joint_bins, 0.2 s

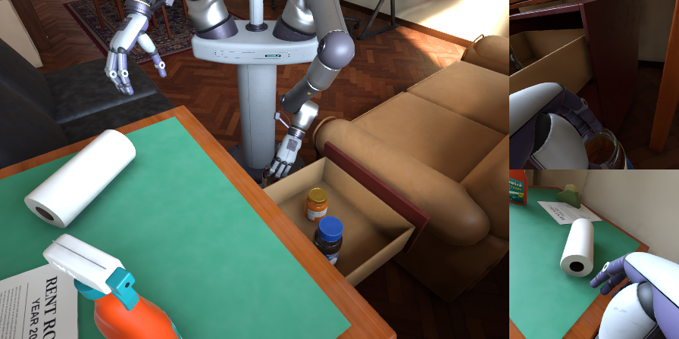R joints -1 24 132 -123 31 146, 538 -220 882, 12 18 -98, 85 -53 1, 93, tips 16 -4 137, 28 106 138, 5 107 138, -17 107 134. L joints 12 93 117 -13 -66 -3, 391 102 448, -1 -42 -91, -100 3 -1, 45, tips 17 -19 137, 25 -79 139, 6 -81 139, -14 -73 134. Camera 1211 156 1255, -70 -11 -70, -12 99 -3

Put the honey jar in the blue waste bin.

128 128 128 128 128 128 226 128 128 128 128 128 128 128 128 128 128 128 128 144 150 95 115 142 122 74 128 128 128 128 128 128 128 128 128 128 128 128
